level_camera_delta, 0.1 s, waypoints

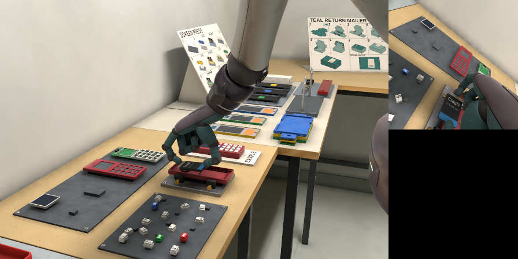R 0 341 787, 5 100 -5, -93 7 37, 31, tips 16 16 108, 16 78 109, 6 45 63, -10 42 56, -22 42 51. Base. Camera 385, 0 31 95, 100 -1 0

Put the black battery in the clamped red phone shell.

R542502515499499498485t500505499i501495499m500500500r500500500l501499501 B500500500
